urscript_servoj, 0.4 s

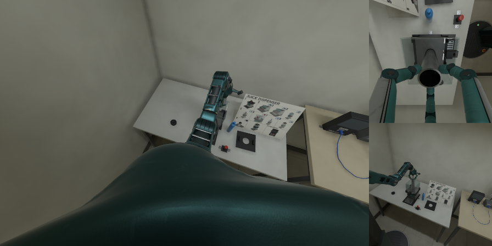R joints 29 41 69 -19 -75 -151, 562 -310 346, 0 0 -100, -52 86 0, 42, tips 0 -30 151, 24 14 151, -26 15 152. Torso joints 836. Base. Camera 94 -10 992, 47 -7 -88, -15 -99 0
servoj([0.5110, 0.7240, 1.2069, -0.3340, -1.3125, -2.6417])
rq_move(182)
set_thumb([0.000, -0.030, 0.151])
set_index([0.024, 0.014, 0.151])
set_middle([-0.026, 0.015, 0.152])
set_torso([0.836])
set_base([0.000, 0.000, 0.0000])

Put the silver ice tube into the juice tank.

servoj([0.5115, 0.7172, 1.1810, -0.3367, -1.2814, -2.6310])
rq_move(208)
set_thumb([-0.001, -0.001, 0.136])
set_index([-0.007, -0.003, 0.132])
set_middle([0.008, -0.010, 0.128])
set_base([0.000, 0.000, -0.0005])
